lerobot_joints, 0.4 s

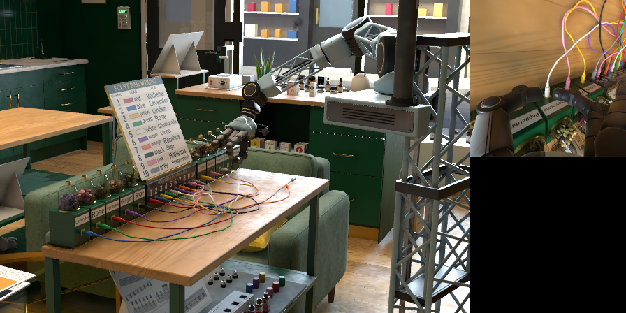R joints 48 83 57 83 -39 52 -97, 765 -33 955, -8 53 -84, -23 81 53, 17, tips 0 -21 158, 30 124 157, 0 19 160, -30 124 157. Torso joints 751. Base. Camera -1015 1937 1569, 65 -73 -22, -74 -67 2
{"j1.pos": 47.5, "j2.pos": 83.4, "j3.pos": 56.8, "j4.pos": 83.2, "j5.pos": -38.8, "j6.pos": 52.4, "j7.pos": -97.3, "grip.pos": 11, "thumb_x.pos": 0.0, "thumb_y.pos": -21.3, "thumb_z.pos": 157.6, "index_x.pos": 30.3, "index_y.pos": 124.4, "index_z.pos": 156.9, "middle_x.pos": 0.0, "middle_y.pos": 18.8, "middle_z.pos": 159.9, "ring_x.pos": -30.3, "ring_y.pos": 124.3, "ring_z.pos": 157.4, "t1.pos": 750.6, "forward.pos": 0.0, "left.pos": 0.0, "turn_left.pos": 0.0}

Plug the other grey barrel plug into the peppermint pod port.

{"j1.pos": 51.3, "j2.pos": 74.5, "j3.pos": 51.1, "j4.pos": 97.3, "j5.pos": -40.3, "j6.pos": 35.9, "j7.pos": -81.5, "grip.pos": 11, "thumb_x.pos": 0.0, "thumb_y.pos": -21.8, "thumb_z.pos": 157.8, "index_x.pos": 30.3, "index_y.pos": 124.4, "index_z.pos": 156.9, "middle_x.pos": 0.0, "middle_y.pos": 18.6, "middle_z.pos": 160.0, "ring_x.pos": -30.3, "ring_y.pos": 124.8, "ring_z.pos": 157.2, "t1.pos": 750.6, "forward.pos": 0.0, "left.pos": 0.0, "turn_left.pos": 0.0}
